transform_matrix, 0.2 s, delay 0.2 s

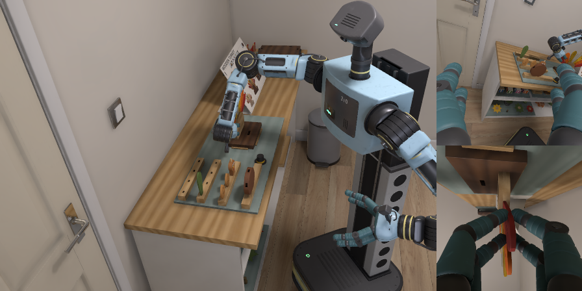R 393 -404 144, -39 -79 -48, 90 -44 0, 1, tips 19 -8 131, 19 9 131, -19 7 130, -19 -10 130. L 341 396 321, 63 -74 -23, -66 -67 35, 112, tips 19 66 131, 19 -66 131, -19 -66 131, -19 66 131. Base. Camera 824 1017 1125, -20 -79 -58, -94 32 -10
right matrix: 0.215 0.896 -0.387 0.393 0.428 -0.443 -0.788 -0.404 -0.878 0.004 -0.479 0.144; gripper: 0.001; thumb: 0.019 -0.008 0.131; index: 0.019 0.009 0.131; middle: -0.019 0.007 0.130; ring: -0.019 -0.010 0.130
left matrix: 0.409 -0.659 0.631 0.341 0.068 -0.668 -0.741 0.396 0.910 0.346 -0.229 0.321; gripper: 0.112; thumb: 0.019 0.066 0.131; index: 0.019 -0.066 0.131; middle: -0.019 -0.066 0.131; ring: -0.019 0.066 0.131
base: 0.000 0.000 0.000

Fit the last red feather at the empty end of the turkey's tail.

right matrix: 0.215 0.896 -0.388 0.395 0.428 -0.443 -0.787 -0.404 -0.878 0.003 -0.479 0.145; gripper: 0.010; thumb: 0.019 -0.013 0.131; index: 0.019 0.015 0.131; middle: -0.019 0.013 0.131; ring: -0.019 -0.016 0.130
left matrix: 0.408 -0.659 0.631 0.340 0.067 -0.668 -0.741 0.395 0.910 0.344 -0.229 0.321
